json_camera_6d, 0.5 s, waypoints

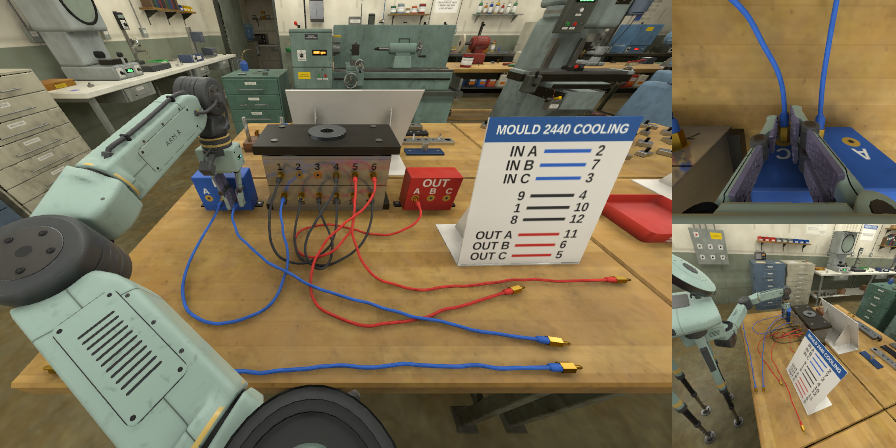R -270 -65 604, 0 77 64, -100 0 0, 15. Base. Head -14 41. Camera 405, 0 -75 -66
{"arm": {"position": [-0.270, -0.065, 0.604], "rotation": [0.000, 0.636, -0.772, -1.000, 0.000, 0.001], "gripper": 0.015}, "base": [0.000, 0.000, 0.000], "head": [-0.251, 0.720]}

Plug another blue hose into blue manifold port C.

{"arm": {"position": [-0.270, -0.067, 0.608], "rotation": [0.001, 0.659, -0.752, -1.000, -0.002, -0.003], "gripper": 0.000}, "base": [0.000, 0.000, 0.000], "head": [-0.252, 0.718]}
